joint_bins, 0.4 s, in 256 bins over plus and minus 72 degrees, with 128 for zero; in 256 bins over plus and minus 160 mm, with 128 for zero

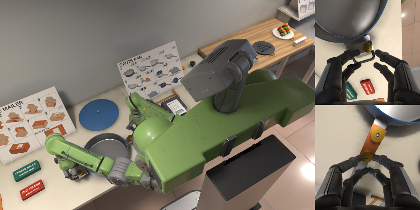R joints -37 28 10 70 129 135 134, 491 109 885, 0 0 -100, 85 53 0, 18, tips 18 -18 145, 18 16 146, -18 5 145, -18 -4 145. L joints 43 2 49 60 124 143 67, 418 506 918, 0 0 -100, -97 25 0, 33, tips 18 24 146, 18 -25 146, -18 -24 147, -18 24 147. Torso joints 760. Base. Camera -262 354 2041, 57 -28 -77, -48 -88 -3

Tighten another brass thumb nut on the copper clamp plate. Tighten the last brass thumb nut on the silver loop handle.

128 127 127 131 127 130 151 6 128 128 128 128 128 128 128 128 128 128 128 128 128 128 128 128 128 128 128 65 128 128 128 128 128 128 128 128 128 128 128 128 128 128 128 128
